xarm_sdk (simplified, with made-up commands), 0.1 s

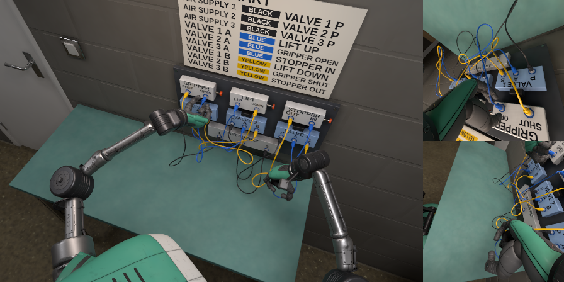R 526 -209 222, -24 -21 -95, 45 84 -30, 13, tips 17 28 107, 17 67 107, 7 44 74, -10 40 66, -21 39 59. L 722 131 340, 100 0 0, 0 58 81, 29, tips 15 -25 124, 24 -69 125, 6 -69 125, -10 -40 66, -22 -39 59. Base. Camera 47 -154 1104, 56 21 -80, 34 -94 -1
right.set_servo_cartesian([526.4, -209.0, 221.9, -162.3, -5.8, 149.9])
right.set_gripper_position(112)
right.move_thumb(17.1, 27.6, 106.6)
right.move_index(17.5, 66.6, 107.5)
right.move_middle(6.6, 43.8, 73.8)
right.move_ring(-10.2, 39.7, 65.7)
right.move_little(-21.2, 39.4, 59.5)
left.set_servo_cartesian([721.6, 131.2, 339.7, 90.0, 35.6, 90.0])
left.set_gripper_position(258)
left.move_thumb(14.7, -24.6, 124.4)
left.move_index(23.7, -68.6, 125.3)
left.move_middle(6.5, -68.9, 125.1)
left.move_ring(-9.9, -40.3, 65.9)
left.move_little(-21.7, -38.9, 59.3)
base.move(0.0, 0.0, 0.0)

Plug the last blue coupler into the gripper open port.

right.set_servo_cartesian([526.4, -209.1, 221.8, -162.3, -5.8, 149.9])
right.set_gripper_position(116)
right.move_thumb(17.1, 27.3, 106.3)
right.move_index(18.0, 67.2, 107.5)
right.move_middle(6.6, 43.6, 73.1)
right.move_ring(-10.2, 39.7, 65.2)
right.move_little(-20.9, 39.4, 59.7)
left.set_servo_cartesian([706.0, 131.1, 339.8, 90.0, 35.6, 90.0])
left.set_gripper_position(256)
left.move_thumb(14.6, -25.1, 124.1)
left.move_index(24.1, -68.4, 125.3)
left.move_middle(6.5, -68.7, 125.1)
left.move_ring(-9.9, -40.2, 65.6)
left.move_little(-21.3, -39.0, 58.8)
